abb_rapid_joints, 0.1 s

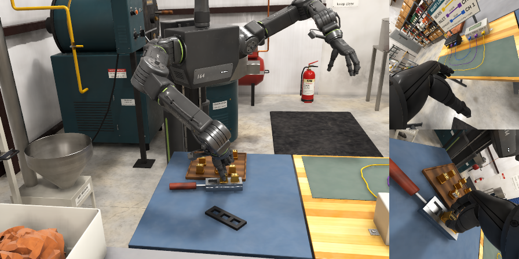R joints 89 39 -122 61 143 -80 -145, 517 -249 46, 12 19 -97, -83 55 1, 13, tips 13 24 104, 20 50 105, 6 50 105, -8 35 48, -18 35 43. L joints -26 117 32 117 85 -55 49, 502 306 289, 0 0 -100, -100 0 0, 81, tips 13 10 103, 18 -89 104, 3 -89 105, -11 -90 102, -24 -88 86. Torso joints 712. Base. Camera 1324 -849 598, -79 49 -37, 54 84 -4
T_ROB_R: MoveAbsJ [89.1,38.7,-121.9,61.1,143.1,-80.4,-145.0], vmax, fine, tool0;
T_ROB_R: g_MoveTo 13.3;
T_ROB_R: Set_thumb [13.1,24.5,104.3];
T_ROB_R: Set_index [19.7,50.3,105.3];
T_ROB_R: Set_middle [5.7,50.4,105.0];
T_ROB_R: Set_ring [-8.3,35.2,47.6];
T_ROB_R: Set_little [-18.4,34.8,43.0];
T_ROB_L: MoveAbsJ [-25.9,116.5,31.6,117.2,85.1,-54.7,49.3], vmax, fine, tool0;
T_ROB_L: g_MoveTo 80.6;
T_ROB_L: Set_thumb [12.6,10.3,103.3];
T_ROB_L: Set_index [17.8,-89.0,104.3];
T_ROB_L: Set_middle [3.3,-89.5,105.3];
T_ROB_L: Set_ring [-10.6,-90.1,102.1];
T_ROB_L: Set_little [-23.7,-87.9,85.8];
Set_torso [712.2];
Set_base [0.0,0.0,0.0];

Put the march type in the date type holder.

T_ROB_R: MoveAbsJ [89.4,38.0,-123.1,60.3,144.0,-80.1,-145.6], vmax, fine, tool0;
T_ROB_R: g_MoveTo 0.5;
T_ROB_R: Set_thumb [14.4,39.1,100.0];
T_ROB_R: Set_index [18.9,43.9,103.1];
T_ROB_R: Set_middle [5.1,43.9,101.6];
T_ROB_R: Set_ring [-8.3,35.3,47.5];
T_ROB_R: Set_little [-17.9,34.1,43.7];
T_ROB_L: MoveAbsJ [-26.1,116.6,31.7,117.1,85.1,-54.6,49.2], vmax, fine, tool0;
